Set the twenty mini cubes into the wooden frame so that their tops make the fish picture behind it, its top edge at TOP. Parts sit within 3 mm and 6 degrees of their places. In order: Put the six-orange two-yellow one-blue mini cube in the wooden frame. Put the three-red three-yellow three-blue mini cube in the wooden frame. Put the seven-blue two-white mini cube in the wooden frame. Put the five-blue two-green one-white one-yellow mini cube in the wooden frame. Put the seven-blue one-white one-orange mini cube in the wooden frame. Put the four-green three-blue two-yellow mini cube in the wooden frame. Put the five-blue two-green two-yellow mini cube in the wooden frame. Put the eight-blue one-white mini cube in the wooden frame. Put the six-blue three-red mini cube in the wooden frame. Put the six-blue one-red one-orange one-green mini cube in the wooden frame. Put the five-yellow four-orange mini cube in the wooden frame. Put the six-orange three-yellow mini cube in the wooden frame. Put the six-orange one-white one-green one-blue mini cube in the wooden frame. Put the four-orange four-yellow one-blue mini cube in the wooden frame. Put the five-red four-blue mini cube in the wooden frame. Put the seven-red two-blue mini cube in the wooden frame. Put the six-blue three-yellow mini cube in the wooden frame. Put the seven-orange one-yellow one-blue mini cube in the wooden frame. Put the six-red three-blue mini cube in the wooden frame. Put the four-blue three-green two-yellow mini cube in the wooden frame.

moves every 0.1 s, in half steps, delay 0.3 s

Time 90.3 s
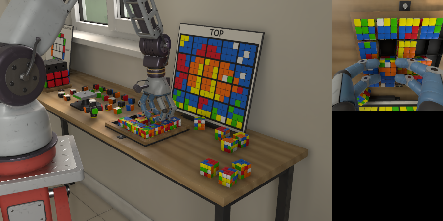C520 R492618548500600499432500574029t518477630i518522631m482522631r482478631e462475507

Ri500502500r500498500
Rt500498500i500503500m500503500r500497500
R500498500i500503500
R500490500i500503500
R503482497i500501500
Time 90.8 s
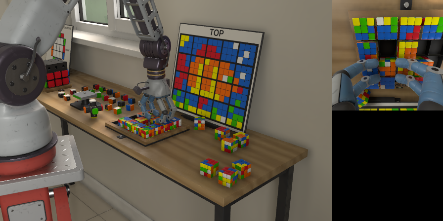C520 R492619548500600499432500574032t518475630i518523630m482523630r482476630e462476508

R520478489500502500500
R542478479
R570482466500502500500
R590488455500502500500
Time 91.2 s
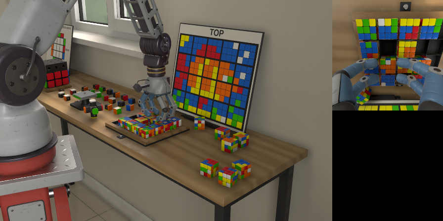C520 R493616548500600499433500574036t518474630i518526630m482526631r482474631e462475506

R604492450500504500500
R607496447500504500500
R610500446500504500500
R609502444
